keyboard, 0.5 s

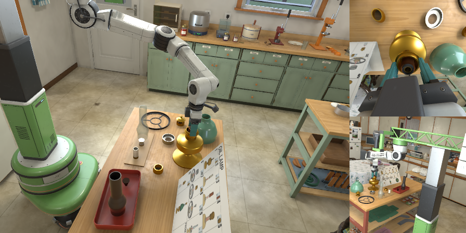R 143 652 861, 0 100 0, -4 0 100, 58. Base. Camera 840, 5 56 83, 100 -9 0

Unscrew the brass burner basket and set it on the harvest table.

> q59 x10
